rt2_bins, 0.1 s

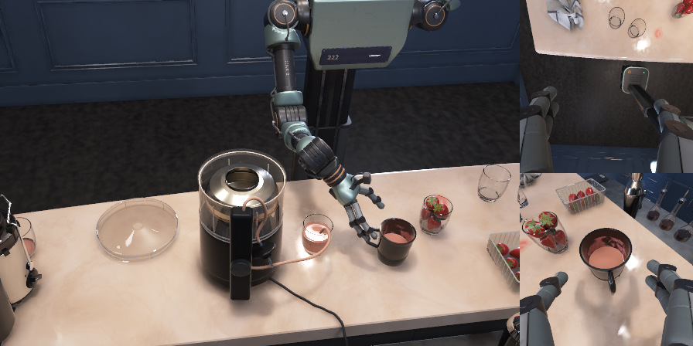R 683 -83 115, 38 65 -66, 86 -51 0, 107, tips 0 -62 146, 12 62 147, -12 62 147. L 323 498 517, 0 0 -100, 0 -100 0, 126, tips 0 75 145, 12 -74 147, -12 -74 147. Camera 1631 -563 1119, -75 14 -65, 15 99 4

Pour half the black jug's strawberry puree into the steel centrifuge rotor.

0 132 135 120 128 128 128 62 128 136 129 128 123 129 128 123 129 128 128 128 128 128 128 0 128 128 128 128 128 128 128 128 128
